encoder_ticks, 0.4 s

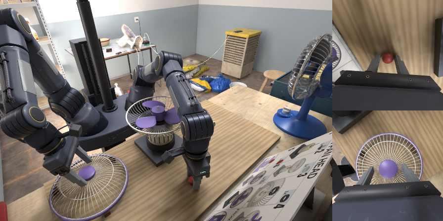R joints -27 13 -47 109 15 53 92, 425 -263 100, 19 33 -93, 87 -49 0, 76. L joints -21 68 -1 41 -18 79 93, 631 6 34, 0 0 -100, -92 38 0, 41. Torso joints 507. Base. Camera 881 -280 565, -66 50 -56, 62 78 -4
1735,2194,1518,3285,2222,2648,3094,76,1807,2820,2037,2513,1842,2948,3107,41,507,0,0,2048

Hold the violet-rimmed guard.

1730,2192,1516,3287,2215,2645,3100,34,1807,2820,2037,2512,1842,2949,3107,1,507,0,0,2048
